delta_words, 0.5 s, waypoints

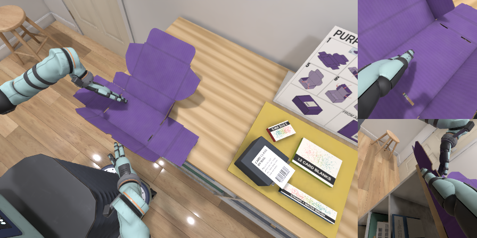R -178 628 81, -9 97 23, -37 -25 90, 22, tips 47 88 62, 23 119 84, 5 126 89. L -272 590 274, -3 68 -73, -69 -54 -48, 26, tips 46 -87 63, 23 -120 81, 8 -131 82. Base. Camera 1440, 1 93 38, 100 -1 0

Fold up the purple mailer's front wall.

R right 31 up 15 away 43 tipnear 8 tipright 3 open 3t500500500i500503496m495507492 L left 3 down 9 near 2 tipnear 3 ccw 1 tipleft 3 close 15t500500500i500500500m472525517 B500500500
